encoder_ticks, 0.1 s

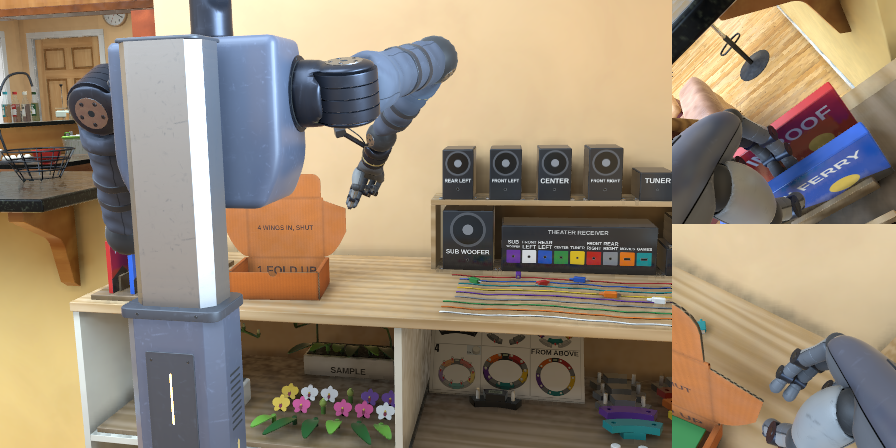R joints 104 22 -136 74 103 -15 52, 687 -84 218, -4 37 -93, 99 12 0, 23, tips 15 27 125, 24 65 125, 6 66 125, -10 40 66, -21 39 60. L joints 27 12 4 89 -29 -109 70, 533 430 142, 0 0 -100, 1 -100 0, 20, tips 15 -30 124, 24 -64 125, 6 -65 126, -10 -40 66, -21 -39 60. Torso joints 732. Base. Camera -1089 -504 479, 95 25 -17, 25 -97 -3
3234,2295,501,2895,3225,1878,2640,23,15,27,125,24,65,125,6,66,125,-10,40,66,-21,39,60,2356,2190,2096,3060,1718,813,2843,20,15,-30,124,24,-64,125,6,-65,126,-10,-40,66,-21,-39,60,732,0,0,2048

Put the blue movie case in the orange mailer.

3235,2294,500,2895,3225,1878,2640,24,15,27,125,24,66,125,6,66,126,-10,40,66,-21,39,60,2356,2190,2096,3060,1718,813,2843,9,15,-34,124,24,-59,125,6,-59,126,-10,-40,65,-21,-39,59,732,0,0,2048
